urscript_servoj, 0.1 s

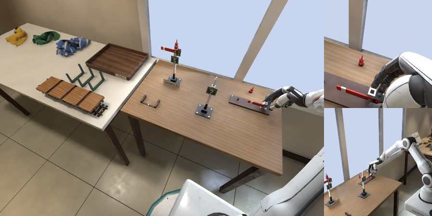R joints 14 43 84 43 39 -61, 785 -40 48, -4 35 -94, 100 5 -2, 33, tips 21 39 177, 33 94 178, 9 93 178, -14 57 94, -30 56 85. Torso joints 480. Base. Camera 6 194 738, 51 31 -80, 52 -85 0
servoj([0.2527, 0.7454, 1.4659, 0.7573, 0.6733, -1.0644])
rq_move(193)
set_thumb([0.021, 0.039, 0.177])
set_index([0.033, 0.094, 0.178])
set_middle([0.009, 0.093, 0.178])
set_ring([-0.014, 0.057, 0.094])
set_little([-0.030, 0.056, 0.085])
set_torso([0.480])
set_base([0.000, 0.000, 0.0000])

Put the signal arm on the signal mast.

servoj([0.2535, 0.7454, 1.4665, 0.7585, 0.6724, -1.0663])
rq_move(198)
set_thumb([0.021, 0.042, 0.177])
set_index([0.033, 0.091, 0.178])
set_middle([0.009, 0.090, 0.178])
set_little([-0.030, 0.056, 0.084])
